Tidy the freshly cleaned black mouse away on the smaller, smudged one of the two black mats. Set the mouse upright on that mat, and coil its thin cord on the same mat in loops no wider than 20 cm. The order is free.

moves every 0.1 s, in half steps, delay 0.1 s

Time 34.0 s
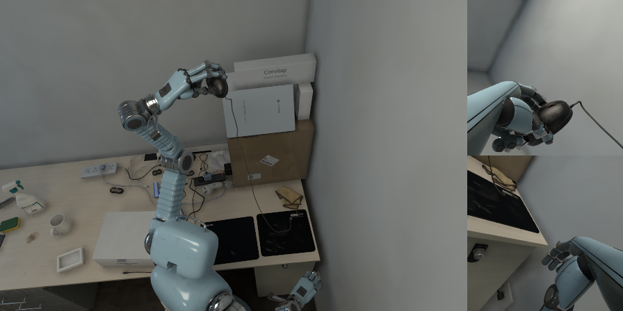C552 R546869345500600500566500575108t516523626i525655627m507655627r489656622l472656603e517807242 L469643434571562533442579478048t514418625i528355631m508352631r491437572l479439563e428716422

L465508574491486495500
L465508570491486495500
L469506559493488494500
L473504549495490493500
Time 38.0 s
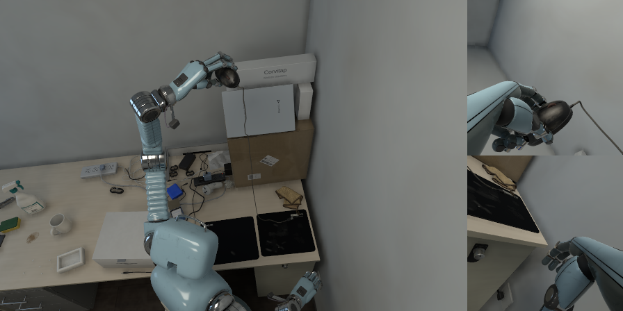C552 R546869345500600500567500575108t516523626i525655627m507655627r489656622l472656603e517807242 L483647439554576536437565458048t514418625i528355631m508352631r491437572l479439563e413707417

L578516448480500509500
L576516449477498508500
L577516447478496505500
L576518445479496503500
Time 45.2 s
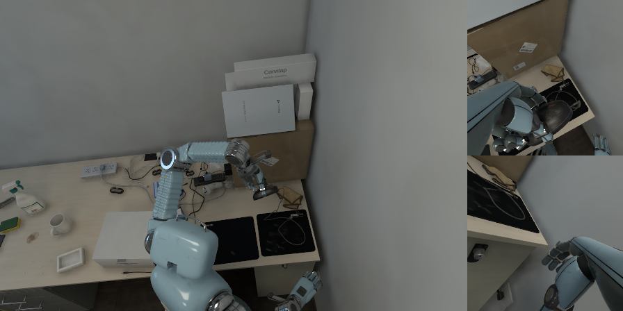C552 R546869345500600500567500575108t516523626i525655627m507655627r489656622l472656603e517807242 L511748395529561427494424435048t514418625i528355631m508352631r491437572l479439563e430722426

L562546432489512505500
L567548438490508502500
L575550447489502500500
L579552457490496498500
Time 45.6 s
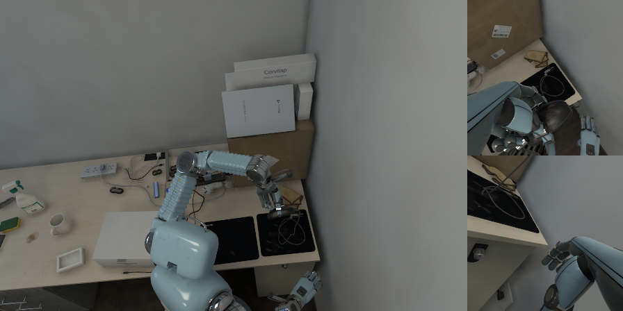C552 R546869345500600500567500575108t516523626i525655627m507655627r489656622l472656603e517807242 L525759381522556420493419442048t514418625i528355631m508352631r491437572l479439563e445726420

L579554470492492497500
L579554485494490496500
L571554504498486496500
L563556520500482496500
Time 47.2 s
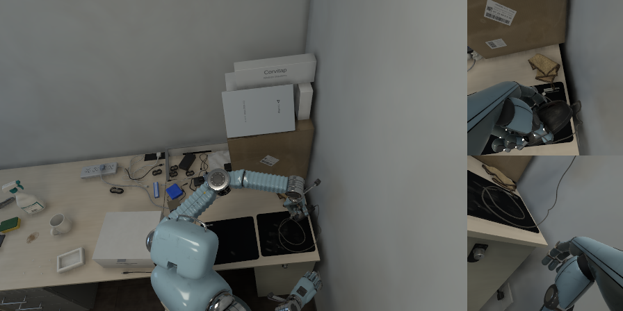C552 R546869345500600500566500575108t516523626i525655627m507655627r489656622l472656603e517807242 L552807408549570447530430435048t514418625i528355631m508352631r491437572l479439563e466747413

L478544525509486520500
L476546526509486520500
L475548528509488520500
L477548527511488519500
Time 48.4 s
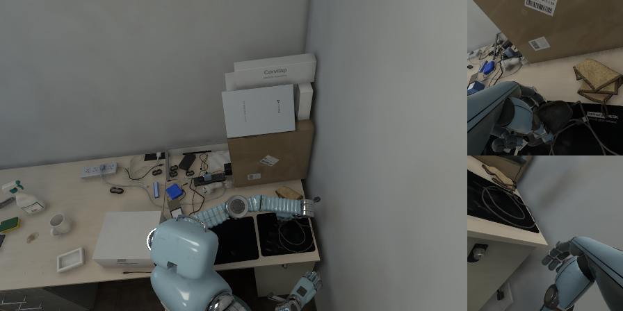C552 R546869345500600500566500575108t516523626i525655627m507655627r489656622l472656603e517807242 L536843417525595483571470437048t514418625i528355631m508352631r491437572l479439563e480770395

L460554450512486519500
L457554442510486518500
L458554440507488516500
L461552445502490514500
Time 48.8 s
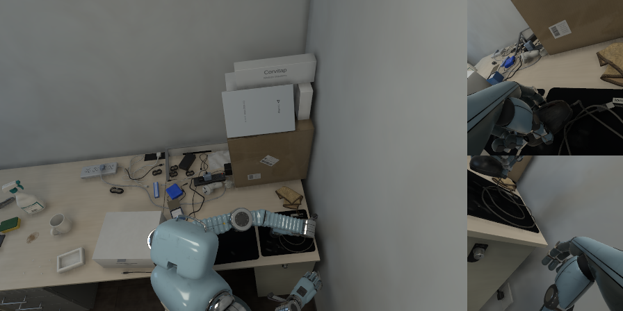C552 R546869345500600500566500575108t516523626i525655627m507655627r489656622l472656603e517807242 L526856406513599493580485443048t514418625i528355631m508352631r491437572l479439563e482781387

L466546456500492511500
L471542469500494509500
L475534483500494509500
L477524493501496506500
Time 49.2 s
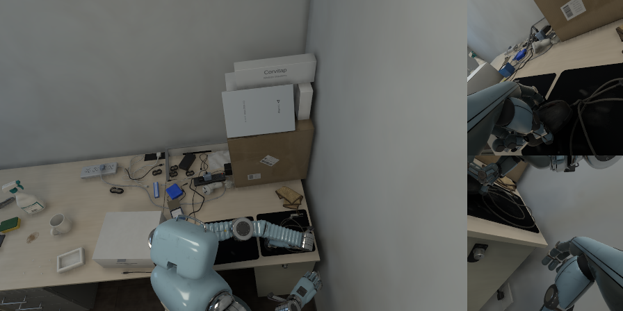C552 R546869345500600500566500575108t516523626i525655627m507655627r489656622l472656603e517807242 L519865399506600493585491447048t514418625i528355631m508352631r491437572l479439563e481789381

L486512497
hold
L498500501
hold
L500500500500498500500
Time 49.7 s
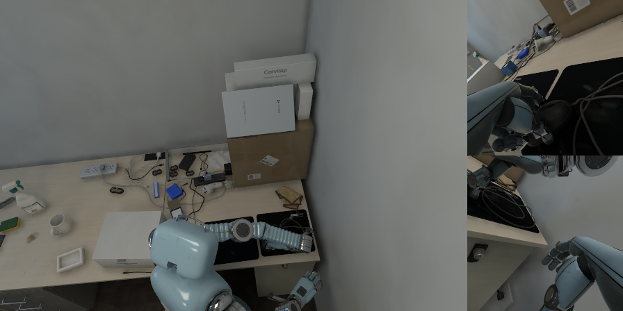C552 R546869345500600500566500575108t516523626i525655627m507655627r489656622l472656603e517807242 L518867398505600494585492448048t514418625i528355631m508352631r491437572l479439563e481790382

hold
L501494506500502500500
L505484515499504498500
L509478525498504496500
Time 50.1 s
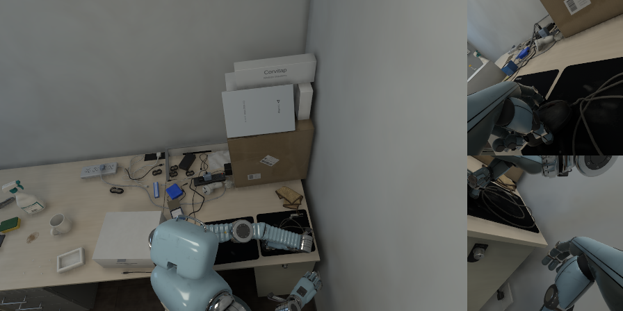C552 R546869345500600500566500575108t516523626i525655627m507655627r489656622l472656603e517807242 L518866399505600494585492447048t514418625i528355631m508352631r491437572l479439563e481788383

L511476526498506496500
L513476529500510496500
L513474534500512496500
L515470539500514496500
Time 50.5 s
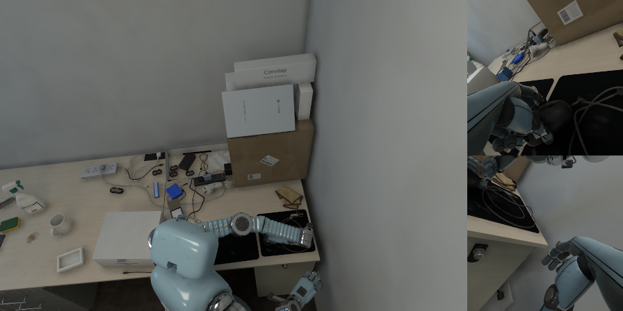C552 R546869345500600500566500575108t516523626i525655627m507655627r489656622l472656603e517807242 L521861405508599493581489442048t514418625i528355631m508352631r491437572l479439563e480783389

L517466545499518494500
L520460550498524495500
L521458554497528493500
L526456559496530491500
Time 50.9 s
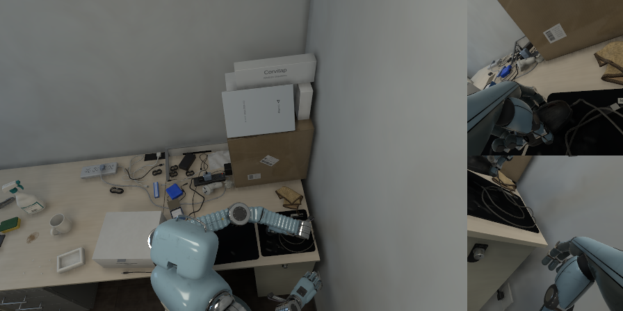C552 R546869345500600500566500575108t516523626i525655627m507655627r489656622l472656603e517807242 L525854416511599490570485430048t514418625i528355631m508352631r491437572l479439563e478775399

L528454564493532490500
L531454565492532491500
L531452567492532491500
L529456566490532491500e478462534
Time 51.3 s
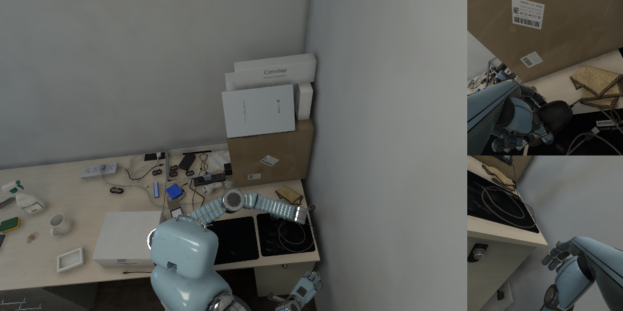C552 R546869345500600500566500575108t516523626i525655627m507655627r489656622l472656603e517807242 L532844429514597481550477416048t514418625i528355631m508352631r491437572l479439563e472767409

L526460560489530494500e481472526
L520466555491526495500
L512472547492520497500
L503480538494514496500
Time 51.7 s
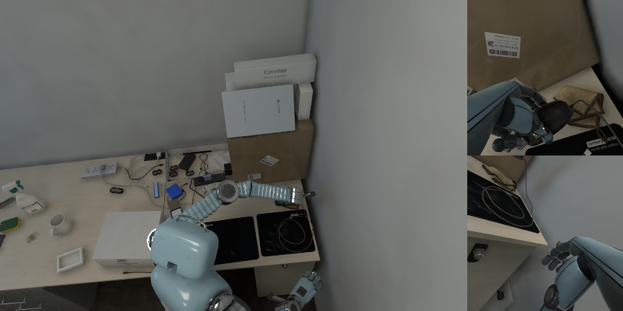C552 R546869345500600500566500575108t516523626i525655627m507655627r489656622l472656603e517807242 L537835442513595470529468410048t514418625i528355631m508352631r491437572l479439563e469762414

L496488526497510497500
L487492515499506498500
L479494503
L471496493500496500500
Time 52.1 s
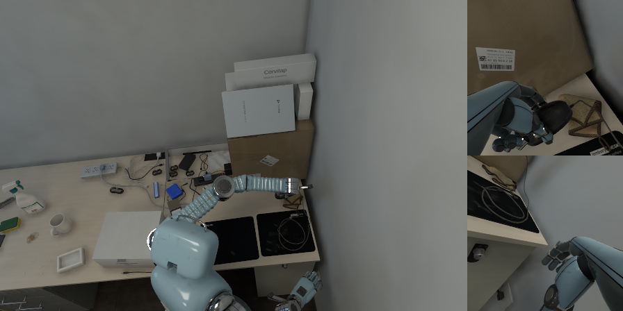C552 R546869345500600500566500575108t516523626i525655627m507655627r489656622l472656603e517807242 L536833446512594467523465409048t514418625i528355631m508352631r491437572l479439563e464760418

L464496483498490501500
L459494470497488499500
L455490461497484499500e474474520
L452490451497482499500e480470513
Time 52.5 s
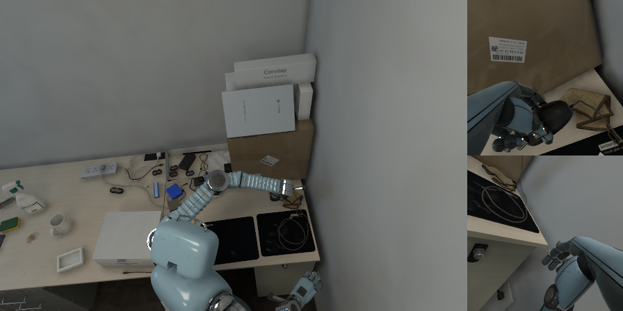C552 R546869345500600500566500575108t516523626i525655627m507655627r489656622l472656603e517807242 L528832441515593467529464411048t514418625i528355631m508352631r491437572l479439563e458756424

L453494442496480502500
L458498438499476503500
L460506434501472502500
L468516431504470505500
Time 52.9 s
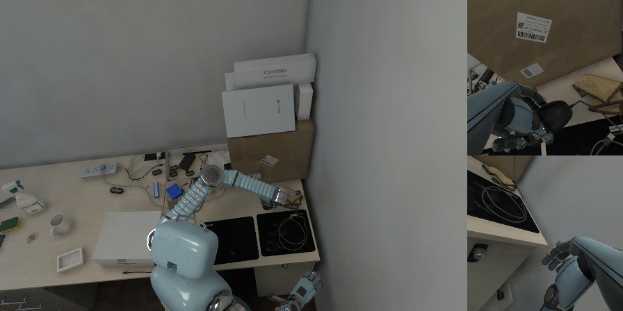C552 R546869345500600500566500575108t516523626i525655627m507655627r489656622l472656603e517807242 L518831429521593470543464417048t514418625i528355631m508352631r491437572l479439563e456752425

L476530430506470508500
L488542433509470511500
L497552438512470512500
L504558448513470514500
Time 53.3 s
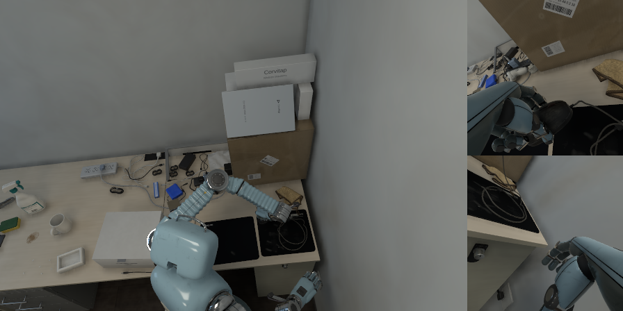C552 R546869345500600500566500575108t516523626i525655627m507655627r489656622l472656603e517807242 L514839415521596481563472428048t514418625i528355631m508352631r491437572l479439563e466759417

L507560456511474515500e557558431
L511558460506480515500e546558432
L511556465503484512500e537560436
L510552472502486510500
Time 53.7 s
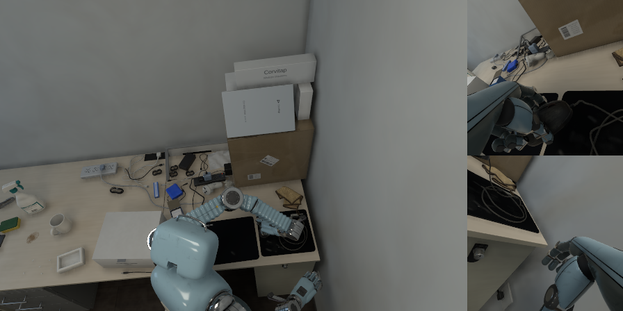C552 R546869345500600500566500575108t516523626i525655627m507655627r489656622l472656603e517807242 L516852406513599491578484440048t514418625i528355631m508352631r491437572l479439563e477773402

L508546479503490507500
L506540480502492504500
L505536482502494504500e508550453
L505532487502496504500
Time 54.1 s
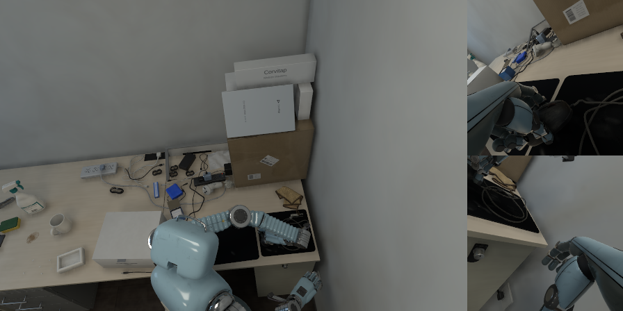C552 R546869345500600500566500575108t516523626i525655627m507655627r489656622l472656603e517807242 L517862401508599493584490446048t514418625i528355631m508352631r491437572l479439563e480785389

L506526489502496504500
L503516492
hold
hold
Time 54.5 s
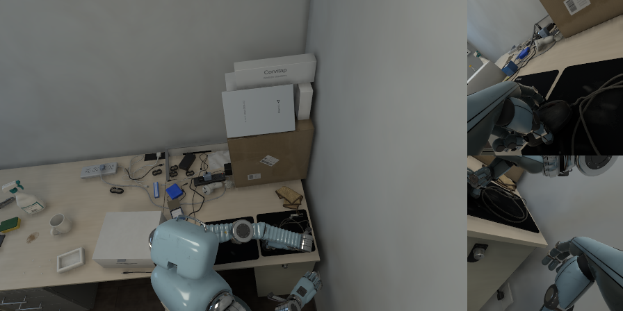C552 R546869345500600500566500575108t516523626i525655627m507655627r489656622l472656603e517807242 L518867399505600494585492448048t514418625i528355631m508352631r491437572l479439563e481790381

hold
hold
L497488508499502498500
L492476517498506496500
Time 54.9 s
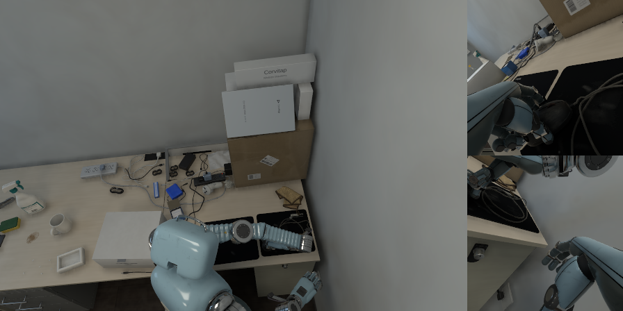C552 R546869345500600500566500575108t516523626i525655627m507655627r489656622l472656603e517807242 L518867399506600494585492448048t514418625i528355631m508352631r491437572l479439563e480789384

L486466523498508496500
L483464527498512496500
L480462529498516496500
L472464532499518498500
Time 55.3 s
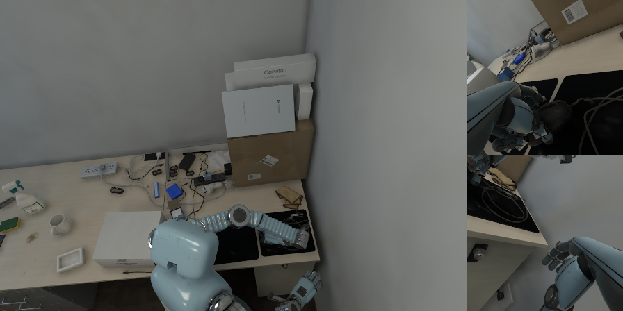C552 R546869345500600500566500575108t516523626i525655627m507655627r489656622l472656603e517807242 L515860404509599493580489441048t514418625i528355631m508352631r491437572l479439563e476779400

L468468536499518498500
L466474537499518498500e468458556
L464480533499516498500e470460546
L464486529498512501500e469474540
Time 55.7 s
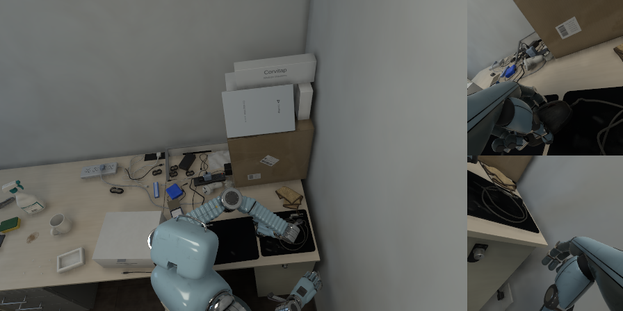C552 R546869345500600500566500575108t516523626i525655627m507655627r489656622l472656603e517807242 L508853412510599491570487430048t514418625i528355631m508352631r491437572l479439563e469770413

L469492524
L474502516
L482510504502496504500
L490516493502492504500
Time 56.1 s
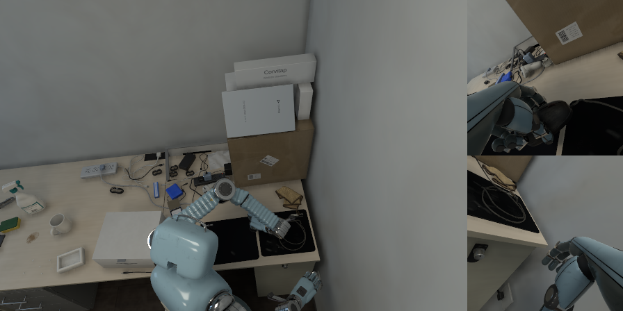C552 R546869345500600500566500575108t516523626i525655627m507655627r489656622l472656603e517807242 L502853416509599490568486428048t514418625i528355631m508352631r491437572l479439563e465769418

L502522484502486504500
L511526475502482504500
L522528466500480504500
L533528461501480502500
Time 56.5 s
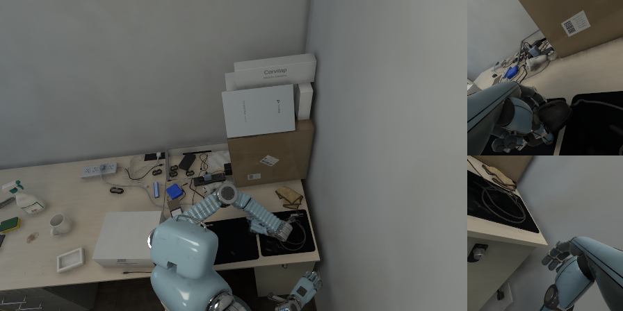C552 R546869345500600500566500575108t516523626i525655627m507655627r489656622l472656603e517807242 L503858412507599492576489436048t514418625i528355631m508352631r491437572l479439563e470776411

L539524459501484502500
L541520460501488502500
L539518463500492500500
L536516467502494499500
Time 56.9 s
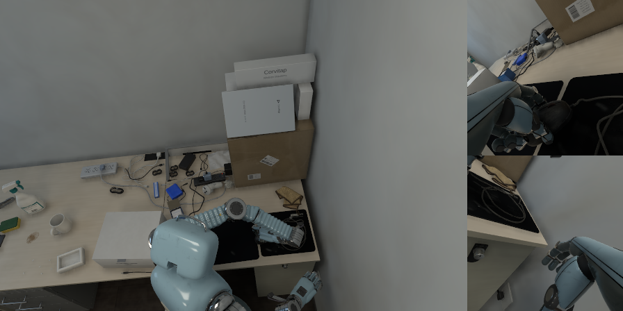C552 R546869345500600500567500575108t516523626i525655627m507655627r489656622l472656603e517807242 L512864403506600493583491446048t514418625i528355631m508352631r491437572l479439563e477785396

L529516472503496501500
L523516479
L512508488502500499500
hold
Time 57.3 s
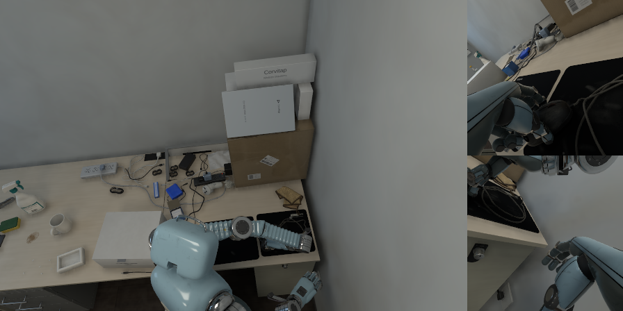C552 R546869345500600500566500575108t516523626i525655627m507655627r489656622l472656603e517807242 L518867397505600493585493448048t514418625i528355631m508352631r491437572l479439563e481790381

L501500502
hold
hold
Lt505499499i500497500m500494499
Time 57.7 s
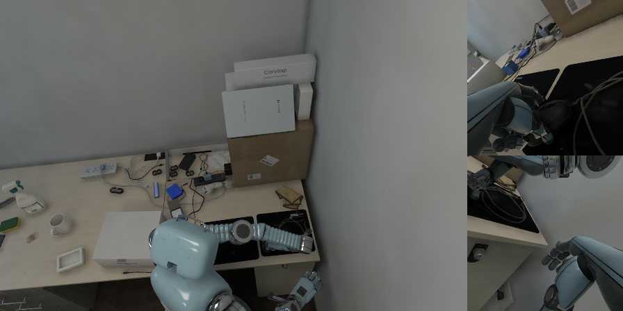C552 R546869345500600500566500575108t516523626i525655627m507655627r489656622l472656603e517807242 L518867397505600494585493448048t514418625i528355631m508352631r491437572l479439563e481791381

Li500491497m500491498
Lt505499499i500491497m499491498
Lt505499499i500491497m500491498
Lt501503500i500493497m500494499
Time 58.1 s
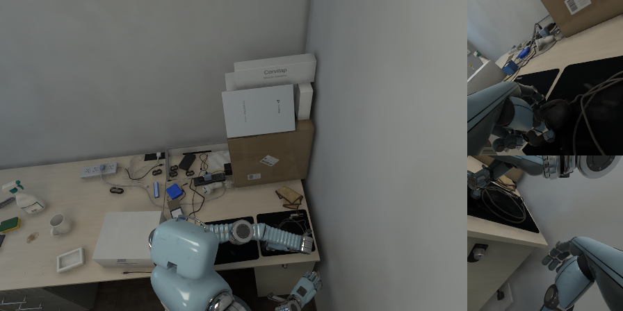C552 R546869345500600500566500575108t516523626i525655627m507655627r489656622l472656603e517807242 L518867397505600494585492448056t520417624i529346628m507343629r491437572l479439563e481791381

Lt498507501i499494498m500495499
Lt496509502i499495498m500496499
Lt496509502i498496498m499495498
Lt498509502i498496498m499495499
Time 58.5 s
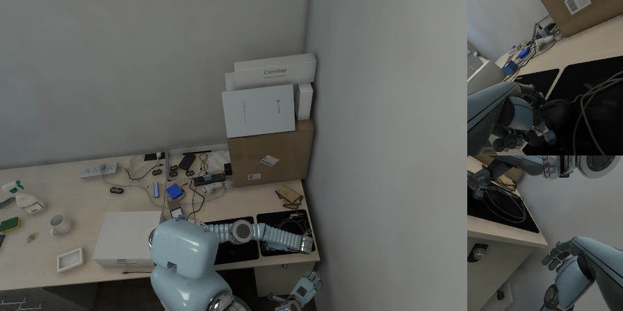C552 R546869345500600500566500575108t516523626i525655627m507655627r489656622l472656603e517807242 L518867397505600494585492448070t518424625i528338625m507337628r491437572l479439563e481790381

Lm499497499
Lt499505500
Lt499503500
hold
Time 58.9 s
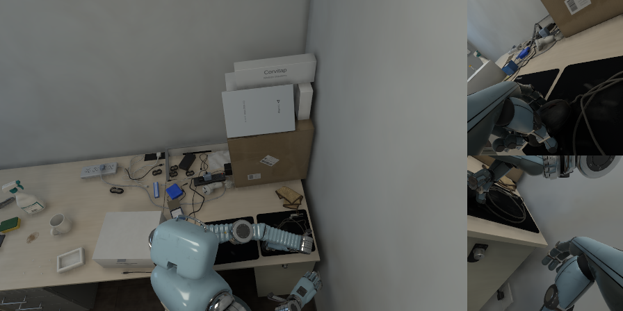C552 R546869345500600500566500575108t516523626i525655627m507655627r489656622l472656603e517807242 L518867397505600494585492448081t516432626i526335624m506333627r491437572l479439563e481790381

hold
L500486500t500499499
L500466500t501495500
L495444502t500498500
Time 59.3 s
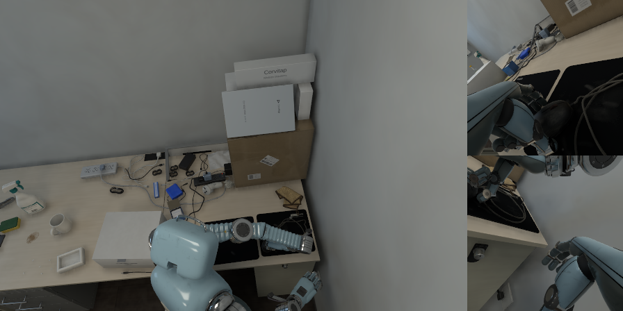C552 R546869345500600500566500575108t516523626i525655627m507655627r489656622l472656603e517807242 L518864397505600494585493448080t516431627i526335624m506333627r491437572l479439563e481788384

L488426503t500498500e496436561
L480430504t500498500e491434559
L471450504t501498500e489442549
L469464503496500502500e498416520
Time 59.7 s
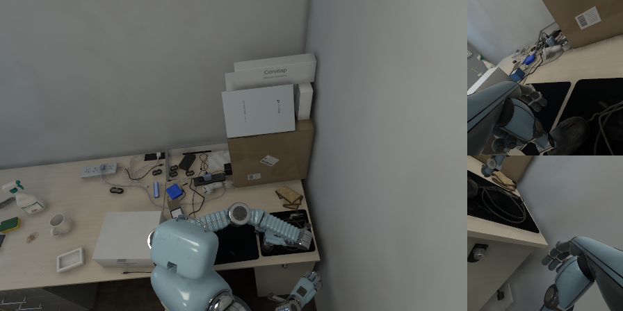C552 R546869345500600500566500575108t516523626i525655627m507655627r489656622l472656603e517807242 L514850398506600495585492447077t517428628i526335624m506333627r491437572l479439563e479774397

L464468507t501498500e504392498
L448464510t500498500e496378491
Re500502500 L428462514e487376486
L416458517e478382485
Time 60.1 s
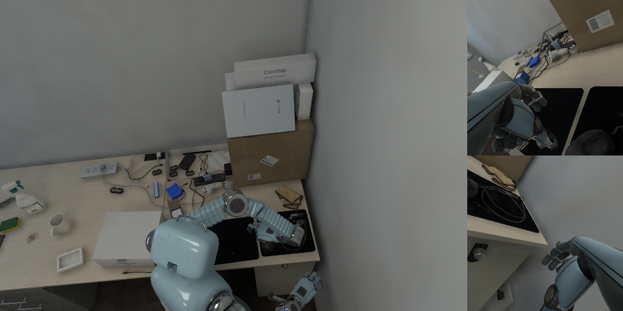C552 R546869345500600500566500575108t516523626i525655627m507655627r489656622l472656603e517807242 L503843400506600494584491447075t517426628i526335624m506333627r491437572l479439563e478748395

L415458515499498503500e472398486
L419460516t500502500e471418489
L425464513e470432491
L435468511e473444492
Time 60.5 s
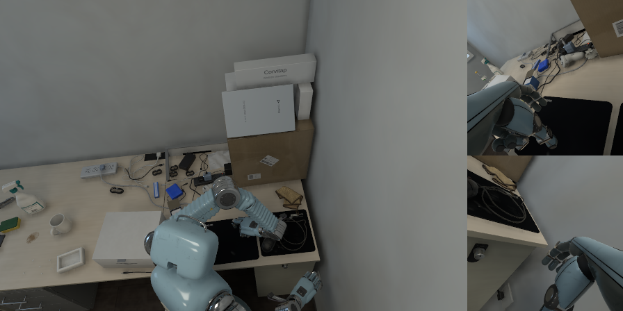C552 R546869345500600500566500575108t516523626i525655627m507655627r489656622l472656603e517807242 L485834403506600493585491448076t517427628i526335624m506333627r491437572l479439563e471728393

L446474511501498502500t500502500e476456495
L459482507t500502500e481470497
L472486506e488480497
L484492503
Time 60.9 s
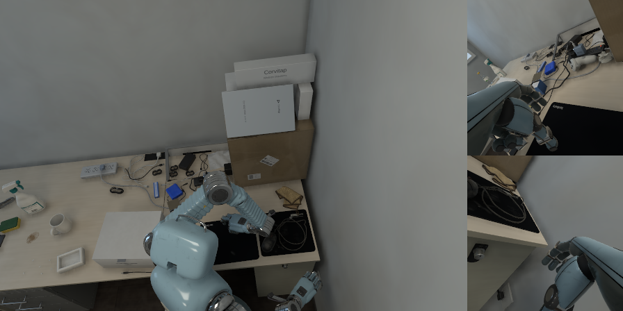C552 R546869345500600500566500575108t516523626i525655627m507655627r489656622l472656603e517807242 L476830405506600494585492448078t517429628i526335624m506333627r491437572l479439563e466720392

hold
hold
hold
hold
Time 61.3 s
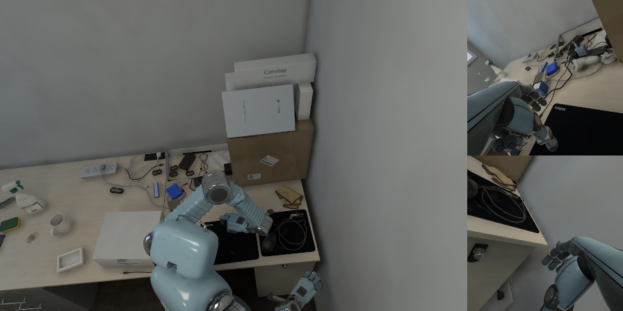C552 R546869345500600500566500575108t516523626i525655627m507655627r489656622l472656603e517807242 L475830405505600494585492448078t517429628i526335624m506333627r491437572l479439563e466720392

hold
hold
hold
hold
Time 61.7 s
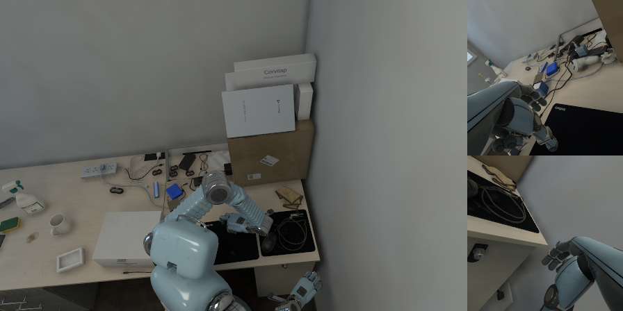C552 R546869345500600500566500575108t516523626i525655627m507655627r489656622l472656603e517807242 L475830405505600494585492448078t517429628i526335624m506333627r491437572l479439563e466720392

hold
hold
hold
hold
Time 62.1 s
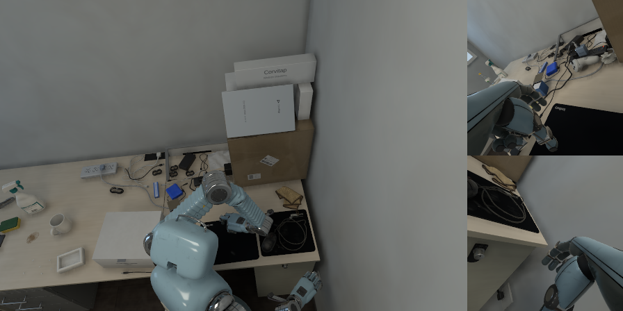C552 R546869345500600500566500575108t516523626i525655627m507655627r489656622l472656603e517807242 L475830405505600494585492448078t517429628i526335624m506333627r491437572l479439563e466720392

done
